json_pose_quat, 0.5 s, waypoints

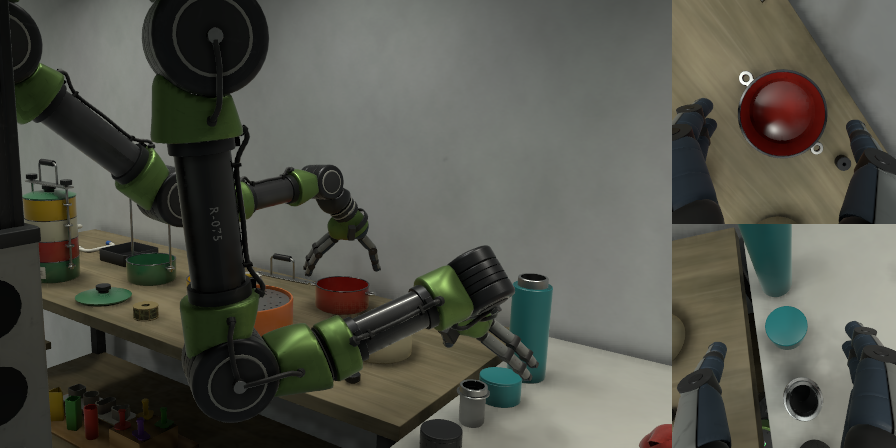R 541 -369 893, 66 -9 -74, -14 -99 0, 126, tips 0 -75 146, 12 74 147, -12 74 147. L 800 99 894, 23 26 -94, 75 -67 0, 126, tips 0 79 142, 12 -81 142, -12 -81 142. Base. Camera -449 -790 1322, 79 58 -21, 59 -81 2
{"right": {"position": [0.541, -0.369, 0.893], "rotation": [0.024, 0.931, -0.064, 0.358], "gripper": 0.126, "thumb": [0.000, -0.075, 0.146], "index": [0.012, 0.074, 0.147], "middle": [-0.012, 0.074, 0.147]}, "left": {"position": [0.800, 0.099, 0.894], "rotation": [0.072, -0.899, -0.403, -0.158], "gripper": 0.126, "thumb": [0.000, 0.079, 0.142], "index": [0.012, -0.081, 0.142], "middle": [-0.012, -0.081, 0.142]}, "base": [0.000, 0.000, 0.000]}

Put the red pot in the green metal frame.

{"left": {"position": [0.800, 0.099, 0.849], "thumb": [0.000, 0.078, 0.144], "index": [0.012, -0.078, 0.145], "middle": [-0.012, -0.078, 0.145]}}
